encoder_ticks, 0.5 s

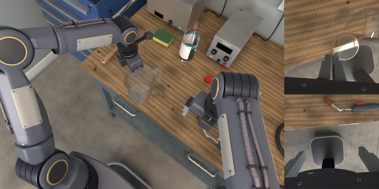R joints -25 22 4 87 -19 82 33, 436 -93 1102, 0 0 -100, 0 -100 0, 110. L joints 17 30 23 89 -30 65 -5, 508 236 975, 3 -9 -100, -38 -92 7, 5. Torso joints 507. Camera 186 -63 1683, 33 26 -90, 62 -78 0
1767,2294,2090,3036,1830,2979,2420,110,2239,2394,2315,3062,1712,2783,1986,5,507

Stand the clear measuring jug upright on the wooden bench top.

1767,2294,2090,3037,1830,2979,2420,110,2128,2636,2313,2677,1669,2943,1840,0,507
